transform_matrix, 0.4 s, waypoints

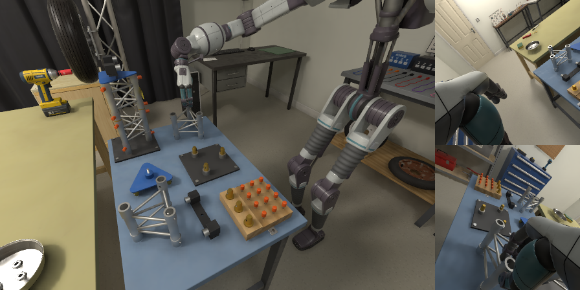R 602 -393 860, 0 0 -100, 31 95 0, 19, tips 22 38 153, 34 76 154, 8 77 155. L 401 533 1129, 0 0 -100, -100 0 0, 119, tips 21 13 152, 30 -130 154, 6 -130 154. Base. Camera 797 528 1283, -29 -75 -60, -93 36 -1
right matrix: -0.950 0.311 0.004 0.602 0.311 0.950 -0.004 -0.393 -0.005 -0.003 -1.000 0.860; gripper: 0.019; thumb: 0.022 0.038 0.153; index: 0.034 0.076 0.154; middle: 0.008 0.077 0.155
left matrix: -0.001 -1.000 0.003 0.401 -1.000 0.001 -0.002 0.533 0.002 -0.003 -1.000 1.129; gripper: 0.119; thumb: 0.021 0.013 0.152; index: 0.030 -0.130 0.154; middle: 0.006 -0.130 0.154
base: 0.000 0.000 0.000

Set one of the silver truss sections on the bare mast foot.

right matrix: -0.876 0.483 -0.005 0.600 0.483 0.876 0.001 -0.354 0.005 -0.001 -1.000 0.907; gripper: 0.004; thumb: 0.023 0.062 0.145; index: 0.031 0.063 0.149; middle: 0.008 0.062 0.148
left matrix: -0.001 -1.000 0.003 0.400 -1.000 0.001 -0.002 0.533 0.002 -0.003 -1.000 1.129
